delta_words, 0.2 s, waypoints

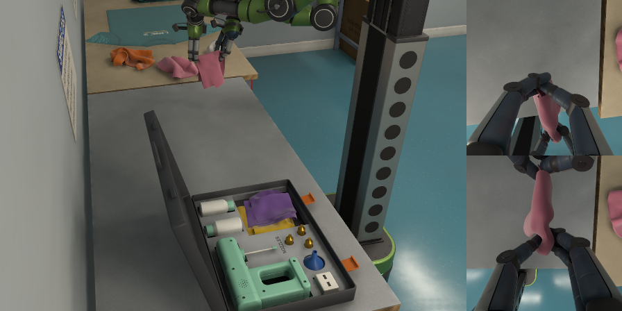R -49 691 1723, -36 93 -8, -36 -6 93, 0, tips 0 -7 146, 12 6 147, -12 5 148. L -151 689 1698, -9 100 -3, 4 4 100, 0, tips 0 -1 142, 12 2 146, -12 -12 145. Base. Camera 884, 0 56 83, 100 0 0

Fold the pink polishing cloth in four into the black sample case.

R down 4 tipaway 0t500529482i500478488m500476487 L right 0 tipaway 0t500481487i500518489m500512495 B500500500
